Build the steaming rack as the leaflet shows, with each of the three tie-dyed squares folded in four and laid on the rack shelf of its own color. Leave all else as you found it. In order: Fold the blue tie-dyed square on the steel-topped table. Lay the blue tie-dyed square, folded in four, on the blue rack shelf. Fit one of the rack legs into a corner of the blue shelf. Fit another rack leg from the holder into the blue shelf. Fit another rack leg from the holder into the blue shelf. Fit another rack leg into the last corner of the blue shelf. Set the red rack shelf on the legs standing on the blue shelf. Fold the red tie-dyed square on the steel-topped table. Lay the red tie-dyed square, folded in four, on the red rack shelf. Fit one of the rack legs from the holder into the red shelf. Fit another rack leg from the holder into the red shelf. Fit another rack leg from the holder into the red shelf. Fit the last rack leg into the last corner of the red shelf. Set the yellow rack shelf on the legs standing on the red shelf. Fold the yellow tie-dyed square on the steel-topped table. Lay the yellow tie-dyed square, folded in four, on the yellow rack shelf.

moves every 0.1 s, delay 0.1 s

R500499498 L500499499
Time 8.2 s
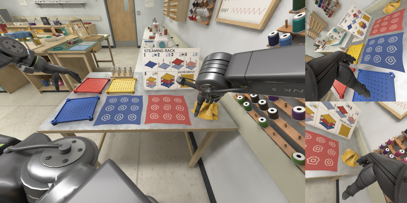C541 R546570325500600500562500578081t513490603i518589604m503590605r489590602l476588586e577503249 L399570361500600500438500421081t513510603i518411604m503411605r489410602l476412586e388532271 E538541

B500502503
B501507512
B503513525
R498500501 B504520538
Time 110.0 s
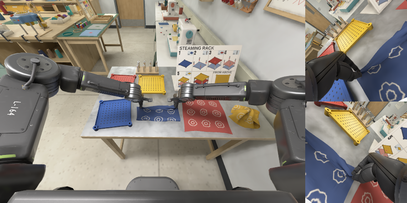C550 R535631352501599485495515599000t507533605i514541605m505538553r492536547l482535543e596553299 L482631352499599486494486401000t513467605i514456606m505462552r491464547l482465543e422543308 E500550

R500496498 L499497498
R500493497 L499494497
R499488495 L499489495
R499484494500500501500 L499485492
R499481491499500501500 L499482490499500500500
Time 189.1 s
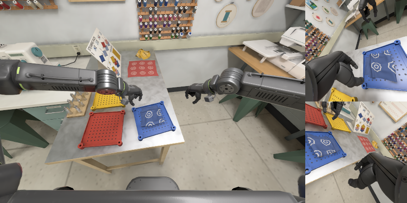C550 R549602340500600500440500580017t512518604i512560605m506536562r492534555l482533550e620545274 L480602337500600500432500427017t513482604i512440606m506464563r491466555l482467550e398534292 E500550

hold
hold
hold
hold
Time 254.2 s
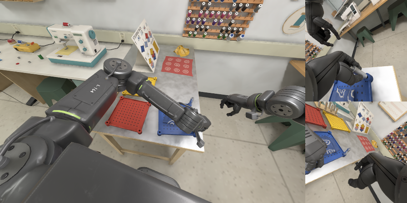C552 R582601318500600500471500596017t512518604i512560605m506536562r492534555l482533550e626544231 L556622303507600504410508458011t513474604i521451606m505451605r491464547l481465543e467561329 E520552

L499505499e500501500
L499505499e502502499
L499505499e501504499
L499505499t500491498i498508497m500503499e500502500
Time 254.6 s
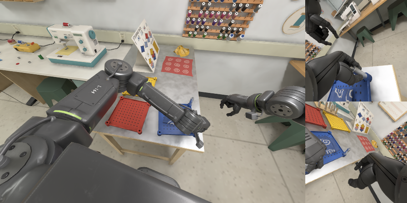C552 R582601318500600500471500596017t512518604i512560605m506536562r492534555l482533550e626544231 L556624303507600504410508458011t513474604i521451606m505451605r491464547l481465543e468562328 E520552

L499505499
hold
L499499499
hold
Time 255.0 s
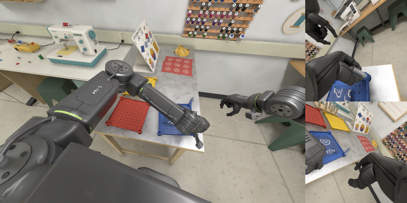C552 R582601318500600500471500596017t512518604i512560605m506536562r492534555l482533550e626544232 L556625303508600504410508458011t512474604i521452606m505451605r491464547l481465543e468562328 E520552

L499499500
hold
Lt503490498i498507498
hold
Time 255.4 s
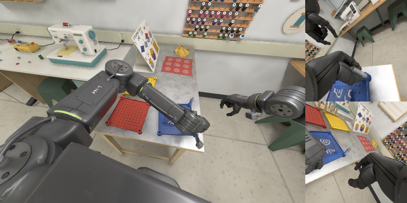C552 R582601318500600500471500596017t512518604i512560605m506536562r492534555l482533550e626544231 L556625303507600504410508458011t512475604i521452606m505451605r491464547l481465543e468562328 E520552

hold
Lt501496499i499503499m500502500
Lt499500500i500500499m500500499
Lt500501500i500499500m500499500
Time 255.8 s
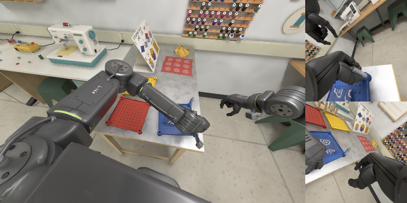C552 R582601318500600500471500596017t512518604i512560605m506536562r492534555l482533550e626544231 L556625303507600504410508458012t512475605i521451606m505450606r491464547l481465543e468562328 E520552

Lt500502500i500499500m500498500
Lt500502500i500498500m500497500
Lt500503500i500497500m500496500
Lt500508500i500488499m500491500r500501503l500500502
Lt500507500i499489499m500491500l501502504
